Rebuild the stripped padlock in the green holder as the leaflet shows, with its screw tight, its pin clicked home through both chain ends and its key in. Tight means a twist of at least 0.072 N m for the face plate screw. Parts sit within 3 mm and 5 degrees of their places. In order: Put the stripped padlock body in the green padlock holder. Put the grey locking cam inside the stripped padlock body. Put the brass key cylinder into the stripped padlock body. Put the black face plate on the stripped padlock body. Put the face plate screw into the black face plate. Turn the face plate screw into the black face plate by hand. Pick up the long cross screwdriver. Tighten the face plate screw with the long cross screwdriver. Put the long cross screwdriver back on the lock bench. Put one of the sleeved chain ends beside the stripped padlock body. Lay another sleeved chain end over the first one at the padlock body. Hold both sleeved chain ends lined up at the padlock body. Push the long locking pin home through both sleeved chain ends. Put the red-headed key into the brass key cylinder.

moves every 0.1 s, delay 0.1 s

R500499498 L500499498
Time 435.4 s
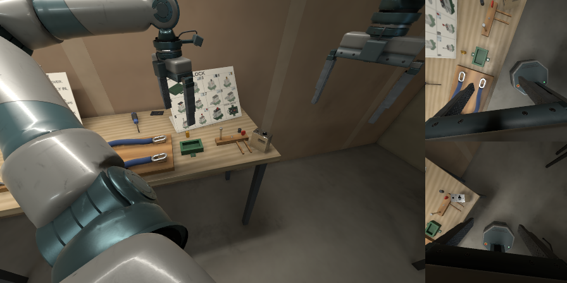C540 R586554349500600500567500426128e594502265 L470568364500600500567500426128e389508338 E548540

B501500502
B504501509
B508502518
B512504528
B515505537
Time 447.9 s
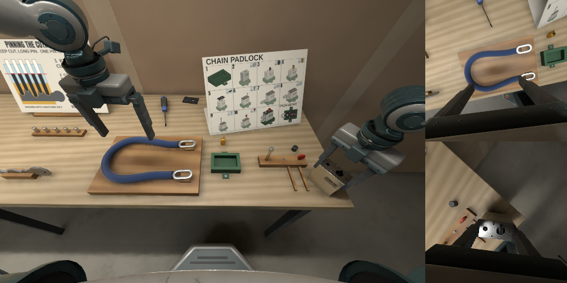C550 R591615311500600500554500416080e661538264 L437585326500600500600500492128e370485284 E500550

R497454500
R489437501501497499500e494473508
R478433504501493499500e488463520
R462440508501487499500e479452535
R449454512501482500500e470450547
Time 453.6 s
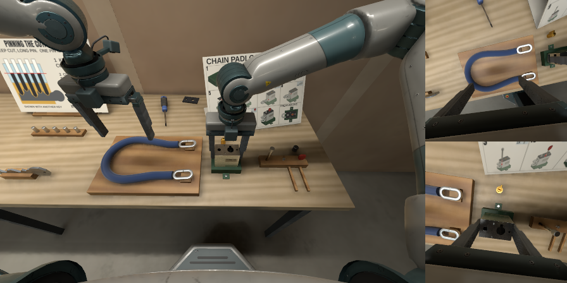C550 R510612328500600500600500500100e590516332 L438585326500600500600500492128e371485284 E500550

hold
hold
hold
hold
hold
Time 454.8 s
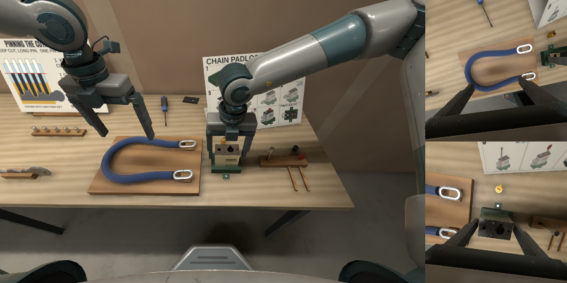C550 R510613328500600500600500500100e590517332 L438585326500600500600500492128e371485284 E500550

R501490499
R501480499
R500468499
R502461500
R510461504
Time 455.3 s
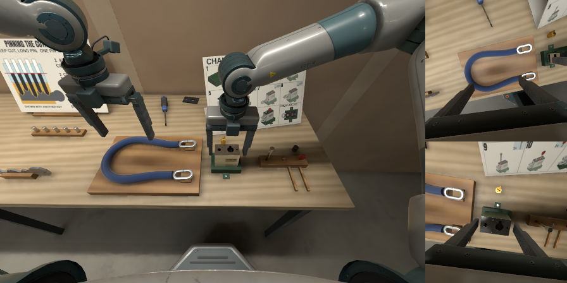C550 R510606328500600500600500500100e591514331 L438585326500600500600500492128e371485284 E500550

R521467510e525486485
R536483519e537499484
R549497526500500500460e545508482
R557508529500500500460e550518481
R561510529500500500460e550520479
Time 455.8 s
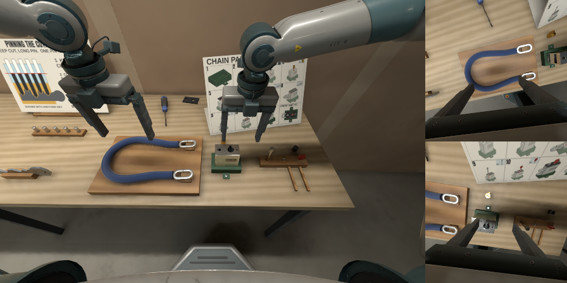C550 R523597335500600500600500500079e603511324 L438585326500600500600499492128e371485284 E500550

R562511525500500500477e548520477
R563510521e547519474
R565511514e547519470
R566511509e546519467
R567511504e544519464
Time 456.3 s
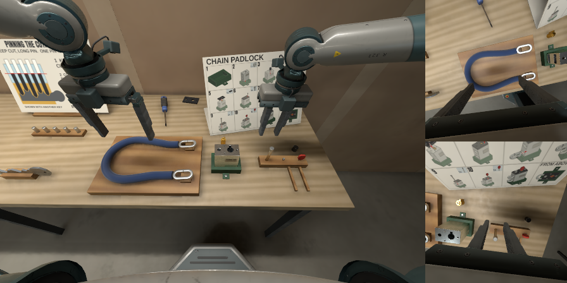C550 R549602345499600500600501500041e625519314 L438585326500600500600500492128e371485284 E500550

R566511501e542519462
R563512499e538519463
R556514498e531517467
R541521498
R525527498
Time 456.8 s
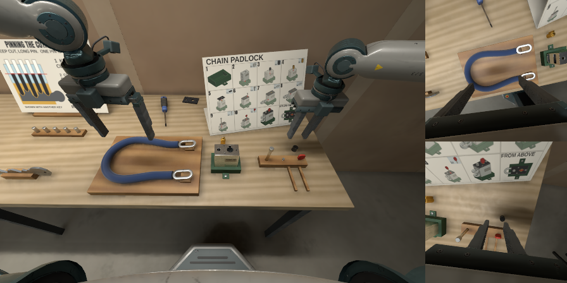C550 R575608346499600500600501500041e643527298 L437585326500600500600500492128e370485284 E500550

R510529498
R503526499
R500517499
hold
hold
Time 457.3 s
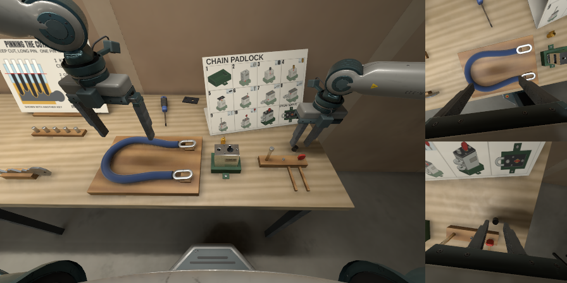C550 R580619346499600500600501500041e646533295 L437585326500600500600500492128e371485284 E500550

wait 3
R499499499
hold
R498499500
R499499500
hold
hold
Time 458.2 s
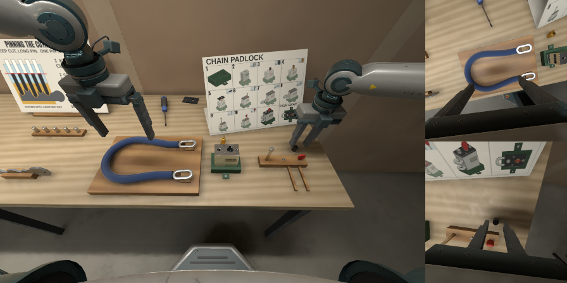C550 R579619346499600500600501500041e646533295 L437585326500600500600500492128e371485284 E500550

R499504499
R499509499
R499513500500501499500
R499512500
R499508500
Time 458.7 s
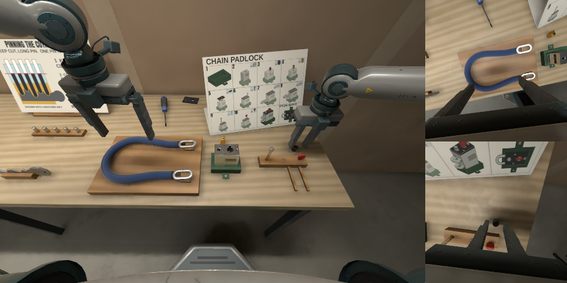C550 R579622346500600500600500500041e645534296 L437585326500600500600500492128e371485284 E500550

hold
hold
R499499499500500500460
R499499499500500500460
R499499499500500500469
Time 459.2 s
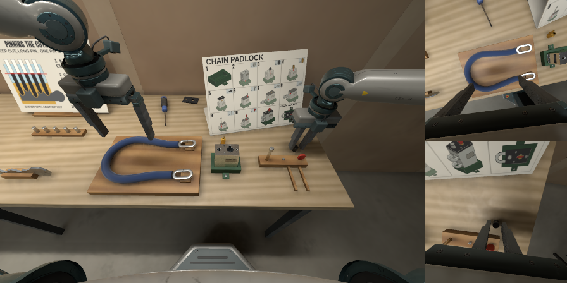C550 R579624347500600500600500499019e645535297 L437585326500600500600500492128e371485284 E500550

R500499499
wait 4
R500493499
R498487499
R488480500e494489506
R475477500e486484515
